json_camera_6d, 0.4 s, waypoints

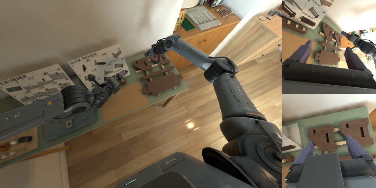R 86 -346 796, -24 -23 94, 92 -37 14, 94. L -133 -94 556, 20 -53 83, 70 -51 -50, 94. Base. Camera 835, 0 -36 -93
{"right": {"position": [0.086, -0.346, 0.796], "rotation": [-0.319, -0.899, -0.300, 0.917, -0.373, 0.140], "gripper": 0.094}, "left": {"position": [-0.133, -0.094, 0.556], "rotation": [-0.683, -0.680, -0.266, 0.701, -0.510, -0.498], "gripper": 0.094}, "base": [0.000, 0.000, 0.000]}

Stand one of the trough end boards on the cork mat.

{"right": {"position": [0.087, -0.310, 0.891], "rotation": [-0.319, -0.899, -0.301, 0.918, -0.372, 0.140], "gripper": 0.094}, "left": {"position": [-0.133, -0.059, 0.650], "rotation": [-0.683, -0.680, -0.266, 0.701, -0.510, -0.497], "gripper": 0.094}, "base": [0.000, 0.000, 0.000]}
